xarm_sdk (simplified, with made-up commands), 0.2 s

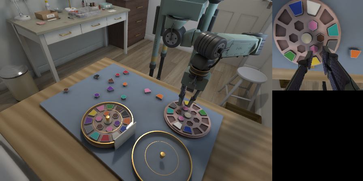R 589 187 844, 0 0 -100, -6 -100 0, 24. Base. Camera 1069 176 1257, -68 -32 -66, -47 88 7
arm.set_servo_cartesian([588.7, 187.3, 843.7, 179.9, 0.0, -3.2])
arm.set_gripper_position(170)
base.move(0.0, 0.0, 0.0)

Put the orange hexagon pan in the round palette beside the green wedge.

arm.set_servo_cartesian([587.8, 141.9, 847.1, 179.9, 0.0, -6.3])
base.move(-0.1, 0.2, 0.0)
